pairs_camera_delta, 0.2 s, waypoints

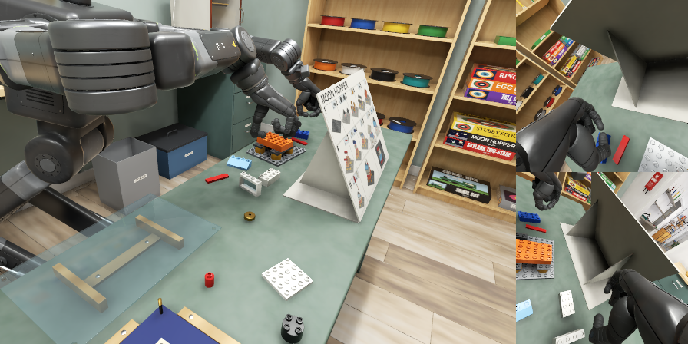R 38 -76 711, -7 87 48, 98 -2 19, 24, tips 17 19 106, 16 74 108, 6 43 74, -10 40 66, -22 39 59. L 171 -183 1012, -8 87 49, -94 9 -32, 0, tips 18 -35 107, 19 -55 108, 6 -44 74, -10 -40 66, -22 -39 59. Base. Camera 1173, 8 -87 -49

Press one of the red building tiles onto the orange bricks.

R: position x=+0 y=+0 z=+0 rotation rx=+0.1 ry=+0.2 rz=+0.3 grip=-1 thumb thumb_x=+0 thumb_y=+0 thumb_z=+1 index index_x=+0 index_y=+0 index_z=+0 middle middle_x=+0 middle_y=+0 middle_z=-1 ring ring_x=+0 ring_y=+0 ring_z=+0 little little_x=+1 little_y=+0 little_z=-1 | L: position x=-7 y=-3 z=+3 rotation rx=-1.9 ry=+14.8 rz=+8.1 thumb thumb_x=+0 thumb_y=-3 thumb_z=+0 index index_x=+1 index_y=+4 index_z=+0 middle middle_x=+0 middle_y=+0 middle_z=+0 ring ring_x=+0 ring_y=+0 ring_z=+0 little little_x=+0 little_y=+0 little_z=+0 | base forward=+0 left=+0 turn_left=+0.0
